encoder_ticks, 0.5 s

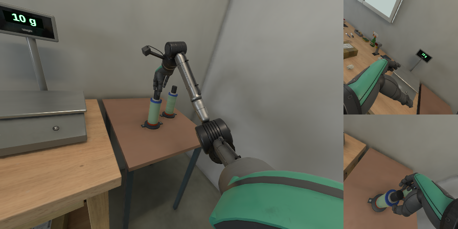R joints 81 48 -16 76 32 -100 21, 628 -499 206, 1 0 -100, 87 -50 1, 59, tips 15 10 124, 21 84 125, 4 84 125, -13 84 121, -27 87 109. L joints 89 49 -29 138 52 -90 124, 486 89 374, 53 -77 -36, -83 -55 -5, 96, tips 15 12 123, 21 -106 124, 4 -106 125, -13 -107 122, -28 -104 102. Torso joints 137. Head -48 17. Camera 187 -70 400, 54 -71 -45, -72 -67 20
2973,2599,1870,2913,2417,907,2285,59,15,10,124,21,84,125,4,84,125,-13,84,121,-27,87,109,3061,2611,1715,3619,2640,1028,3463,96,15,12,123,21,-106,124,4,-106,125,-13,-107,122,-28,-104,102,137,1499,2238

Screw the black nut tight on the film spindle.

3077,2591,1859,2933,2412,796,2275,69,15,5,124,21,89,125,4,89,125,-13,90,122,-27,92,109,3061,2611,1715,3619,2640,1029,3463,96,15,12,123,21,-106,124,4,-106,125,-13,-107,122,-28,-104,102,137,1499,2238
